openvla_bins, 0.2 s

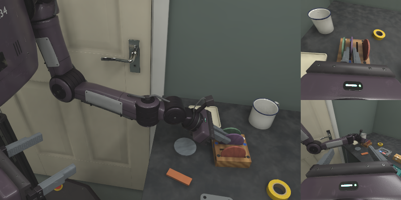R -200 110 566, 67 -37 65, 74 45 -50, 110. L 240 122 890, 83 44 34, -5 67 -74, 9. Camera 748, 1 -74 -67

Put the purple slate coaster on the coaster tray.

128 128 128 128 128 128 255 128 128 128 128 128 128 0
